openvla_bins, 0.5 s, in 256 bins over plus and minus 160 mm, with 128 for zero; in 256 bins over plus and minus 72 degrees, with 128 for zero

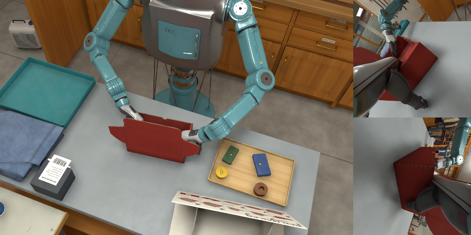R -195 84 1525, -21 97 11, 97 22 -11, 7, tips 12 39 124, 21 58 125, 4 64 124. L 45 133 1520, -12 69 72, 94 30 -14, 88, tips 16 3 124, 20 -98 126, 4 -102 125. Base. Camera 1337, 3 -57 -82

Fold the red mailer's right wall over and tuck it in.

129 116 111 128 128 128 32 125 117 131 128 134 129 128 130 128 128 128 128 128 128 128 230 128 128 128 129 126 128 128 128 128 128 128 128
